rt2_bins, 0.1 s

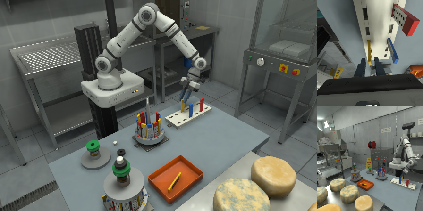R 504 218 103, -3 -50 -86, 100 -5 -1, 24. Base. Camera 1273 -574 777, -66 52 -54, 64 77 -4

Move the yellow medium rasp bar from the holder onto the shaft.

0 128 128 128 128 128 128 255 128 128 128
